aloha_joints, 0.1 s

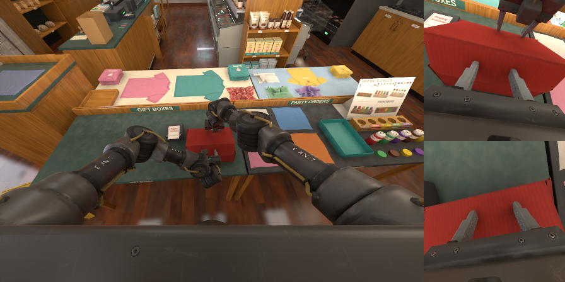R joints 68 -16 -98 14 -49 -13 -65, 701 -13 950, 39 2 -92, 6 -100 0, 70. L joints 61 2 -120 89 -25 -91 -33, 528 16 957, 88 5 -47, 6 -100 0, 60. Torso joints 945. Base. Head 0 54. Camera 122 0 1631, 58 0 -81, 0 -100 0
[1.067, 0.036, -2.102, 1.559, -0.439, -1.585, -0.571, 0.55, 1.195, -0.281, -1.719, 0.251, -0.847, -0.235, -1.134, 0.64, 0.945, 0.000, 0.000, 0.000, -0.001, 0.950]

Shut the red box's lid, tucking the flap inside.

[1.060, 0.047, -2.082, 1.573, -0.446, -1.585, -0.584, 0.55, 1.191, -0.302, -1.714, 0.200, -0.844, -0.220, -1.163, 0.64, 0.945, 0.000, 0.000, 0.000, -0.002, 0.949]
